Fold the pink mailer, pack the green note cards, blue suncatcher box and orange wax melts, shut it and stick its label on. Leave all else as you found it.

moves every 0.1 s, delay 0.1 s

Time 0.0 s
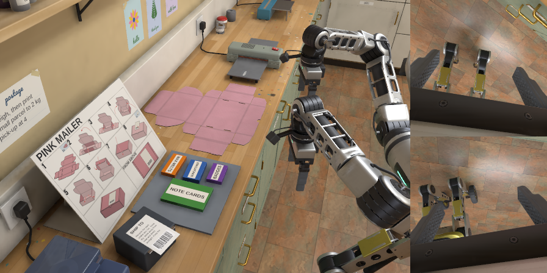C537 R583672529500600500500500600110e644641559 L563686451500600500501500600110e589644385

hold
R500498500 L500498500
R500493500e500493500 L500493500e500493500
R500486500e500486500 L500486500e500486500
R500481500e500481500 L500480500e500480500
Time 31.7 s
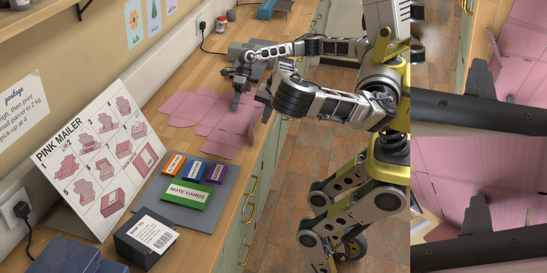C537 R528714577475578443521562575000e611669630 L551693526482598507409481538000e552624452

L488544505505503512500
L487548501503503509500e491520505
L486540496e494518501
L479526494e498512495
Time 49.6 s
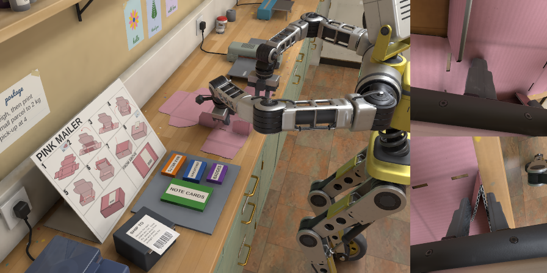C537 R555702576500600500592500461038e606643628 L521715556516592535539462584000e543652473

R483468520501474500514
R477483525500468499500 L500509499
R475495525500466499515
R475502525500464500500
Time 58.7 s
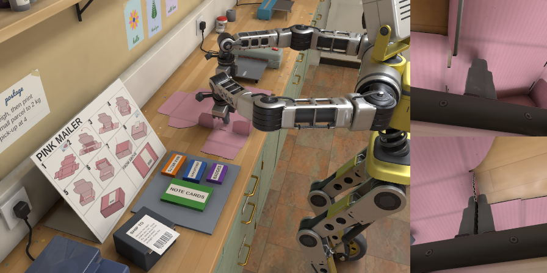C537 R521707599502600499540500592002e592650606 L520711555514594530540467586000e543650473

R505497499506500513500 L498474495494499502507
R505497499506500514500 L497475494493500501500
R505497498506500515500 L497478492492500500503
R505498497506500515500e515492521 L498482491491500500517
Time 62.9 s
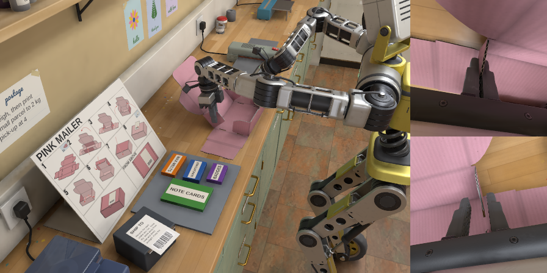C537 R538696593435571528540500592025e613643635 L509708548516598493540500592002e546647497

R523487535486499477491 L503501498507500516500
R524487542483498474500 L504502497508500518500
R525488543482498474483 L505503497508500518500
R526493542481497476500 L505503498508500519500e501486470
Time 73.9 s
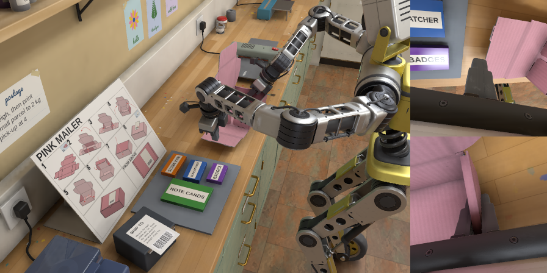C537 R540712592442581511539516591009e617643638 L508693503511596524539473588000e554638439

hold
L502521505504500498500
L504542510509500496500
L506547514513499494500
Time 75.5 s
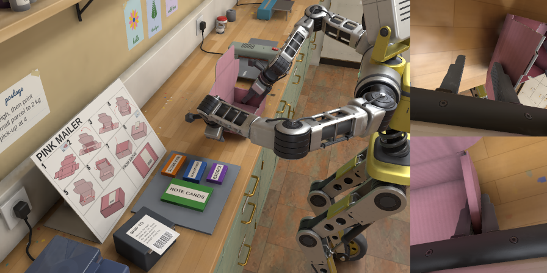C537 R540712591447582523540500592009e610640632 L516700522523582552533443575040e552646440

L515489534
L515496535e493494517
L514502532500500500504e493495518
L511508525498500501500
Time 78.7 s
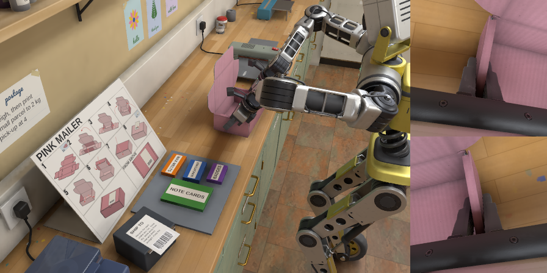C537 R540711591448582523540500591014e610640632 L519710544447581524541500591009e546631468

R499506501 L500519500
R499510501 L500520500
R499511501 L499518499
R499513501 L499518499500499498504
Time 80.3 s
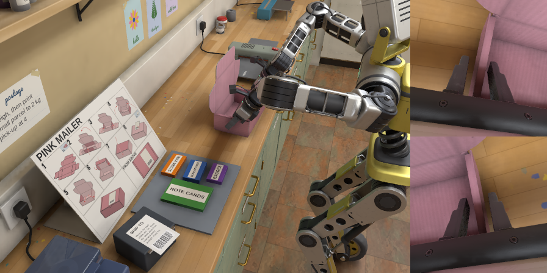C537 R543706590448582523540500592030e612636632 L523705542448582523540500592030e548628465

R530471499499495490500 L511467474496498489500
R539473505498491481511 L503471461494497482512
R545475509496487475500 L493481451495497483500
R548477511494485472510 L485491446496498487510e517508455
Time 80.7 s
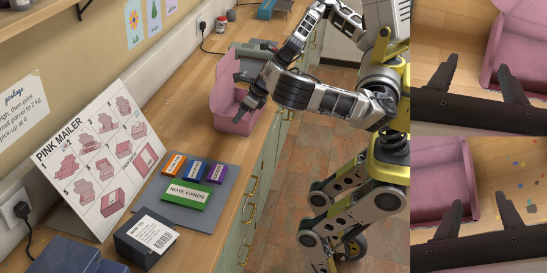C537 R556693589458589518533496594050e620628636 L528691531459590517537499593061e553621452

R549477512491484471500 L479498443497499491500e518513458
R546478511490484473500 L476501442497499494510e518520459
R529486507493490483500 L476503442497499495500
R510495502498496493500 L476503443497499495510
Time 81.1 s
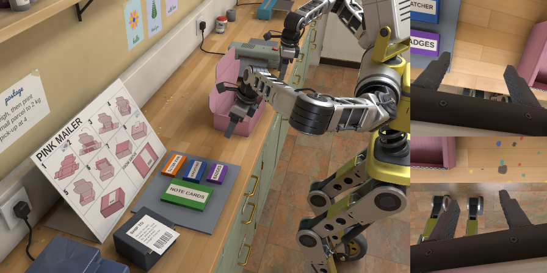C537 R578682594497600501508500600060e634626643 L518689504473595512535499594081e563629430

R501500500 L475503443498499495500e515522476
L475503442498499495510
L476503442497499495500
L476502443497499495509
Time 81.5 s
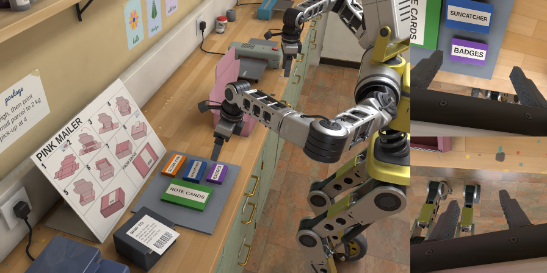C537 R579681595500600500506500600060e633626643 L509690482479597509534498594101e568636422

L475502443497499495500
L477502446497499496500
L486502466498500498500
hold
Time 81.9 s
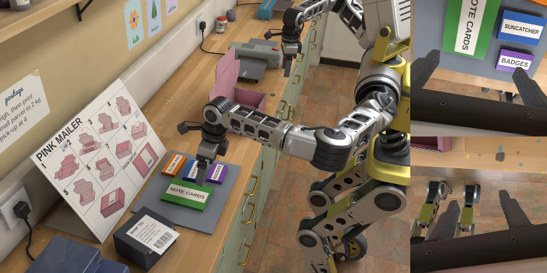C537 R579681595500600500506500600060e633626643 L499691458487599505533499594110e570639420

hold
hold
hold
L499500500
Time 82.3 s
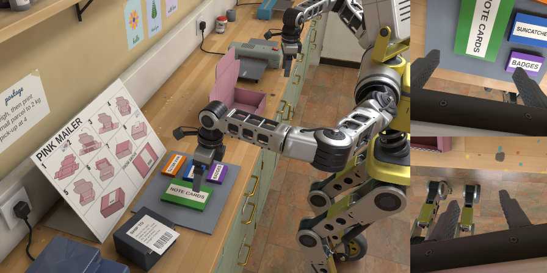C537 R579681595500600500506500600060e633626643 L498691455487599505533500594110e570639420

L497510501
L492529502500501500500
L491540502
L492540501500501500500
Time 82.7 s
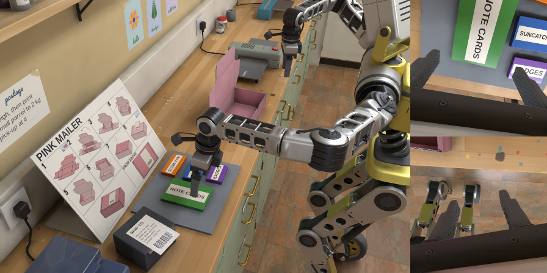C537 R579681595500600500506500600060e633626643 L495701456487599505534500594110e567641422

L495534501
L498528500
L500519500
L500509500
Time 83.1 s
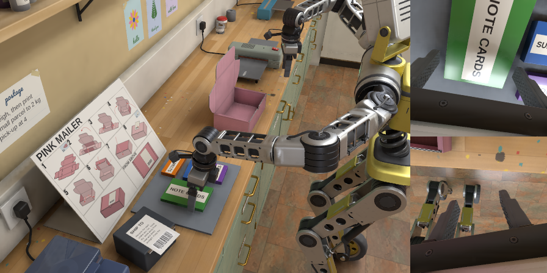C537 R579681595500600500506500600060e633626643 L494713456487599505535500594110e565644424

hold
hold
L500500500500500500475
hold
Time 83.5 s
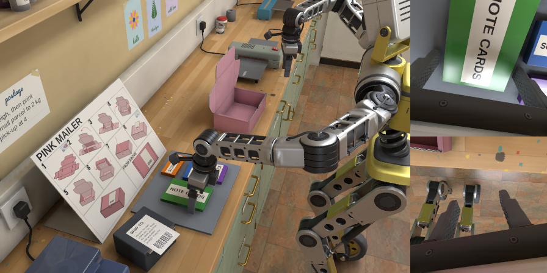C537 R579681595500600500506500600060e633626643 L494714456487599505535500594104e565644424

hold
hold
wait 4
L500489500
L500476500
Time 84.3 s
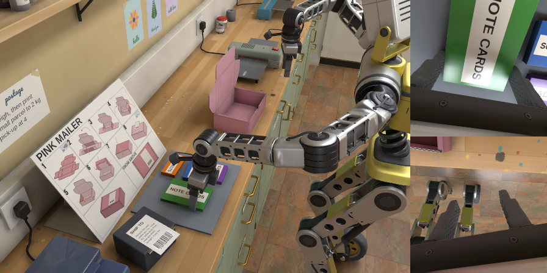C537 R579681595500600500506500600060e633626643 L494714456487599505535500594093e565644424

L500465501
L501459502
L504456508500496500500
L509458517500491499500
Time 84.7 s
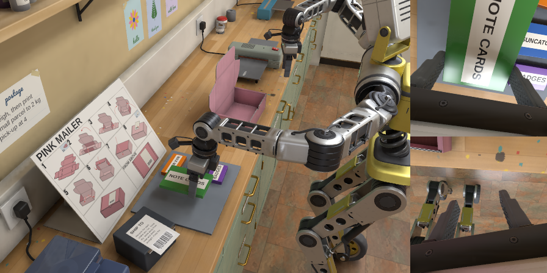C537 R579681595500600500506500600060e633626643 L495696457487599505532500595093e567640423

L516469531500484499500e498486505
L523482543500477499500e495486508
L527492549499473499500e492487512
L528498551500472499500
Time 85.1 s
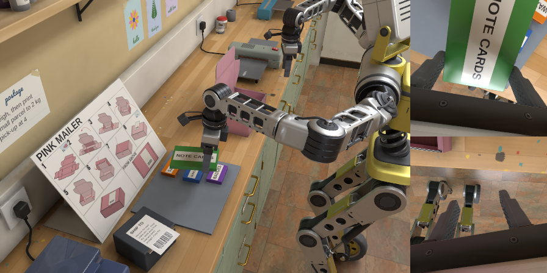C537 R579681595500600500506500600060e633625643 L502686471487599501507500600093e566636424

L528500551500472499500
L529500551500472500500
L528500552500473500500
L527500552501474501500e484483534
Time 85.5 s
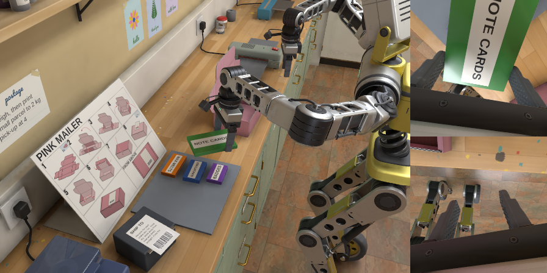C537 R579681595500600500506500600060e633626643 L515686493488599495467501594093e560631433

R500500500 L526500553501476501500e485481539
L524500554500478501500
L522501555500481500500
L521501555500484500500
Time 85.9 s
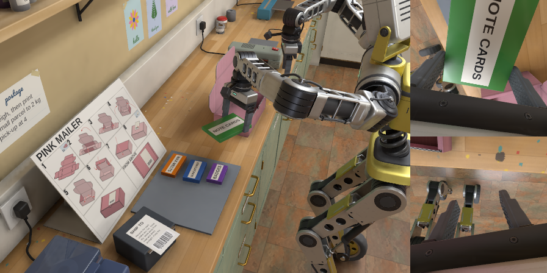C537 R579681595500600500506500600060e633625643 L527687519490599490434501575093e552623455

L519500555501486500500
L519500556501487500500e496493553
L518501556501488500500e500494556
L518501556500488501500
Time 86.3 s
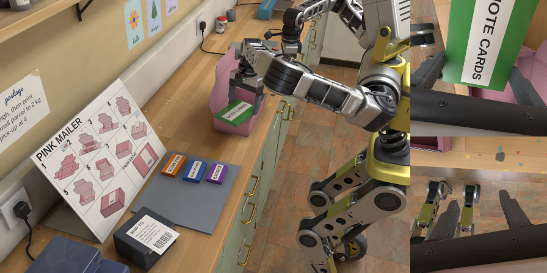C537 R579681595500600500506500600060e633625643 L535687543492599489421501561093e550620479

L518501556500488501500
L518500556500488501500
L519501556500488500500
L517500553501489500500
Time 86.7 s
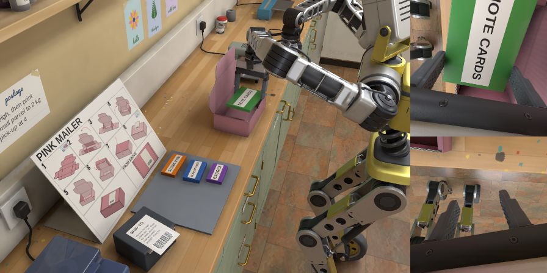C537 R579681595500600500506500600060e633625643 L542687564494599487412501547093e552621497

L511500533501494501500
L504500511
hold
L498500498500500500500
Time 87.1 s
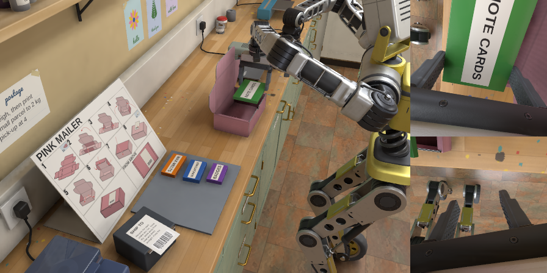C537 R579681595500600500506500600060e633625643 L546688576494599488408500540093e558624512

L497501499
L489508497
L480516495
L479523494
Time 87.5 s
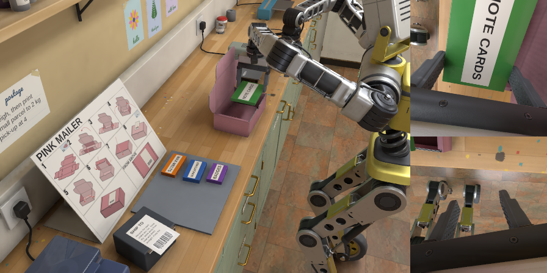C537 R579681595500600500506500600060e633625643 L542691575494599487408500540093e556627511

L486527496
L493530498
L498531500
L500530500
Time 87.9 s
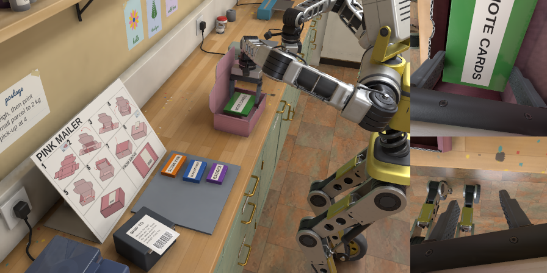C537 R579681595500600500506500600060e633625643 L538702574495599487408500540093e554632511

L500527500
L500522500e500509504
L500516500
L501509500
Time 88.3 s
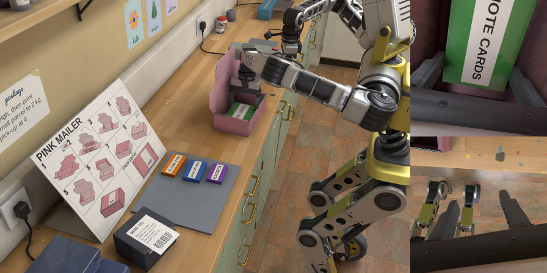C537 R579681595500600500506500600060e633625643 L538713574494599487408500540093e554638513

hold
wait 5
L500499500
hold
L500499500
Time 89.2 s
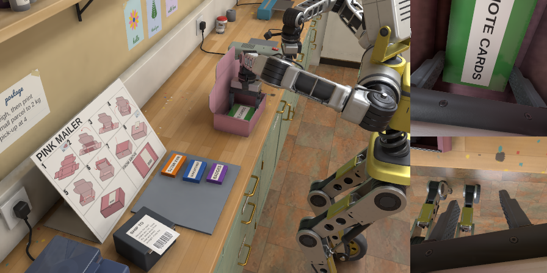C537 R579681595500600500506500600060e633625643 L538714574494599488408500540093e554639513

hold
hold
L500500500500500500510
L500500500500500500506
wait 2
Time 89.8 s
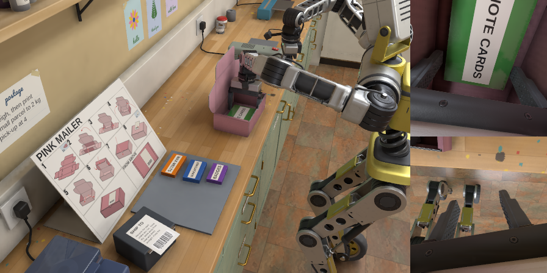C537 R579681595500600500506500600060e633625643 L538714574494599488408500540099e554639513

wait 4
L500498500
L500494500
L500483500
L500468500
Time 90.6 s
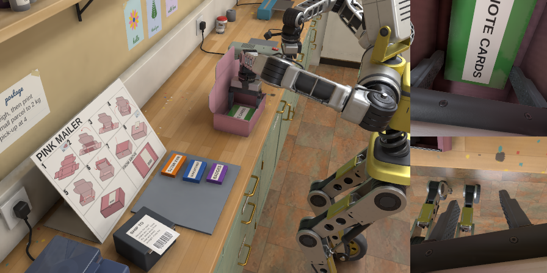C537 R579681595500600500506500600060e633625643 L538713574494599488408500540099e554638513

L502458497500501500500
L505457491499503499500
L507464478499509498500
L508475462500515498500
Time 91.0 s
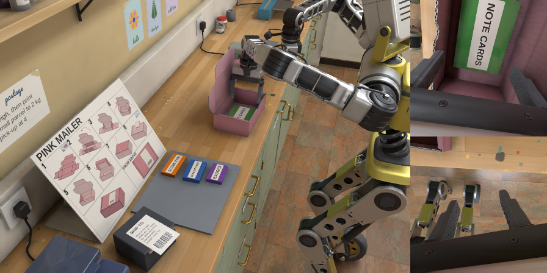C537 R579681595500600500506500600060e633625643 L539695571494599487410501544099e553627506

L500486448501521498503
L488493440502526498500e489489434
L479497437503528498504
L476499436503529498500
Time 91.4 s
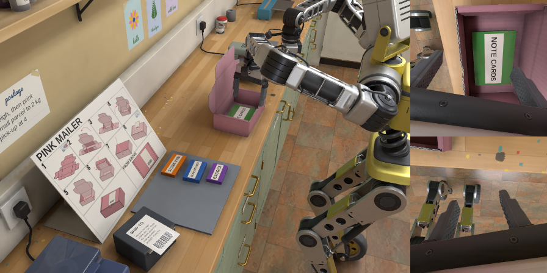C537 R579681595500600500506500600060e633625643 L538689552493599491425501567102e549622486

L474500436503529498500
L473500437502529499500
L472501437502529500504e514513440
L470501437501529501500
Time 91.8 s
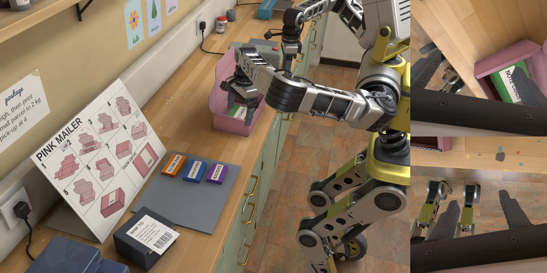C537 R579681595500600500506500600060e633625643 L527689525493600499460498592106e550626456

L468502439500529501500
L466503440498529501500
L465504441497529501500
L464505441497529501500e511509481
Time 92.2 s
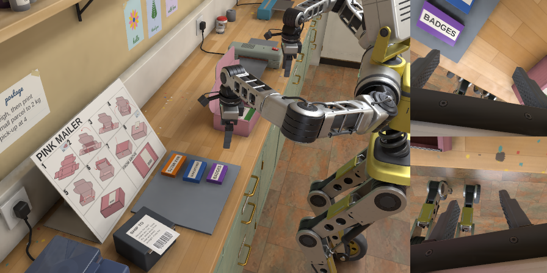C537 R579681595500600500506500600060e633626643 L514689499492600503502497600110e557633436

L472504454498523500500
L486502478499512500500
hold
L500499501
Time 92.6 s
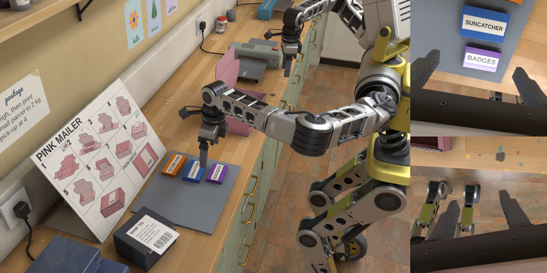C537 R579681595500600500506500600060e633625643 L502691480493600503534499594110e561636430

hold
L495507503500499501500
L485519507500498500500
L479528509500497500500
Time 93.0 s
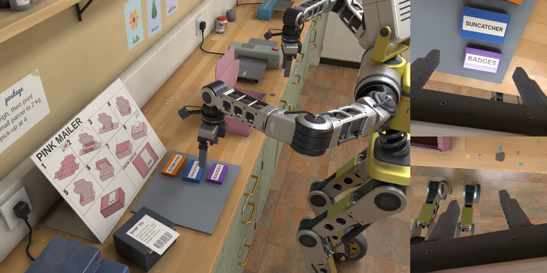C537 R579681595500600500506500600060e633625643 L502692480492600503533500594110e560636431

L477531509500496500500
L481529507
L488526505
L494524503500499501500
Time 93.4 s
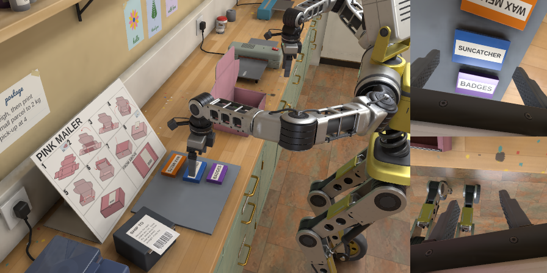C537 R579681595500600500506500600060e633625643 L492706484492600503529500596110e553641440

L498521501
L500515500
L500507500
hold
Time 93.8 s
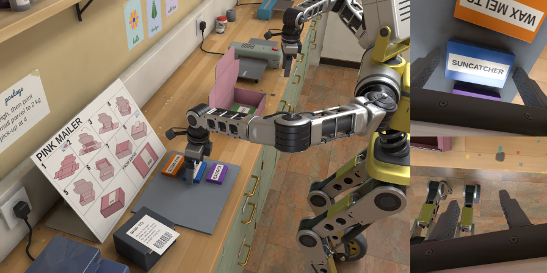C537 R579681595500600500506500600060e633625643 L491713485492600503528500596110e552643441

hold
L500500500500500500472
hold
hold
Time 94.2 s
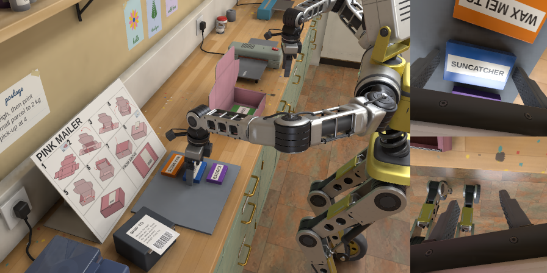C537 R579681595500600500506500600060e633625643 L491714485492600503528500596095e552643441

hold
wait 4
L500489500
L500477500
L500466500
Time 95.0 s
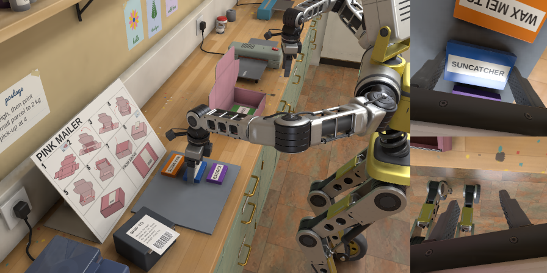C537 R579681595500600500506500600060e633626643 L491712485492600502528500596089e552643441

L501461501e502484500
L505457506e503481501
L512458512500502500500e503482501
L523468523500504500500
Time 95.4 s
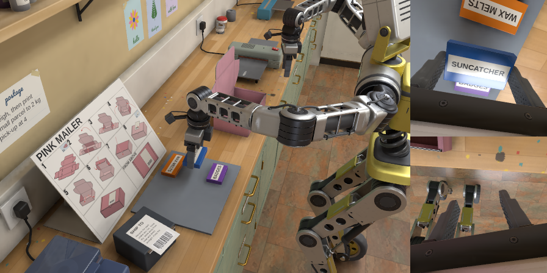C537 R579681595500600500506500600060e633626643 L492696486491600503528500596089e554636440

L532480533500504499500
L537491539499505499500
L538497542500505500500
L537500544500504500500
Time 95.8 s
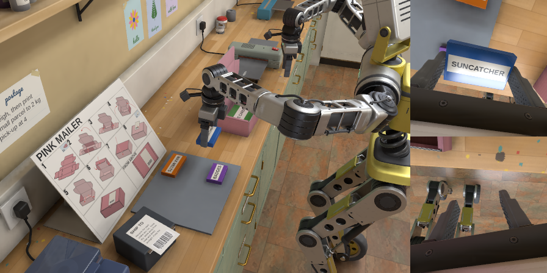C537 R579681595500600500506500600060e633626643 L505686498492600502534501594089e555632441

L535501546500504499500e493490520
L533501548501503499500e491489527
L531501549501502500500e491490532
L528503550
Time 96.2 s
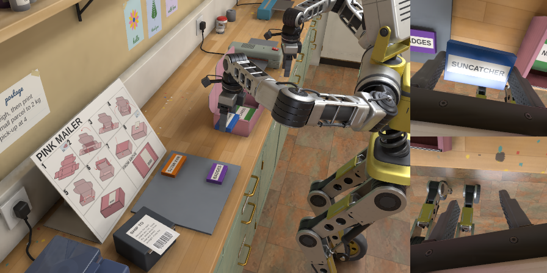C537 R579681595500600500506500600060e633625643 L520686518492600503539500592089e552628449

L525503552
L524503552
L525502552
L525502552e500495549
